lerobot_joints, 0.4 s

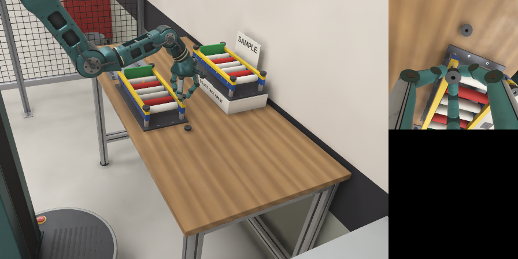R joints -20 21 86 -8 -68 -168, 539 154 107, 0 0 -100, -99 -15 0, 22, tips 0 -20 152, 17 10 152, -16 9 152. Torso joints 773. Base. Camera 346 -976 756, 18 80 -57, 98 -17 7
{"j1.pos": -20.2, "j2.pos": 20.8, "j3.pos": 85.9, "j4.pos": -8.0, "j5.pos": -67.5, "j6.pos": -167.9, "grip.pos": 15, "thumb_x.pos": 0.0, "thumb_y.pos": -19.7, "thumb_z.pos": 151.9, "index_x.pos": 16.6, "index_y.pos": 9.6, "index_z.pos": 151.9, "middle_x.pos": -16.3, "middle_y.pos": 9.4, "middle_z.pos": 152.4, "t1.pos": 772.8, "forward.pos": 0.0, "left.pos": 0.0, "turn_left.pos": 0.0}

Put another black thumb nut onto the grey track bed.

{"j1.pos": -20.2, "j2.pos": 20.7, "j3.pos": 85.4, "j4.pos": -8.1, "j5.pos": -67.0, "j6.pos": -167.8, "grip.pos": 5, "thumb_x.pos": 0.0, "thumb_y.pos": -9.8, "thumb_z.pos": 147.4, "index_x.pos": 3.6, "index_y.pos": 2.1, "index_z.pos": 144.9, "middle_x.pos": -2.2, "middle_y.pos": 1.0, "middle_z.pos": 145.1, "t1.pos": 772.8, "forward.pos": -0.1, "left.pos": 0.0, "turn_left.pos": 0.0}
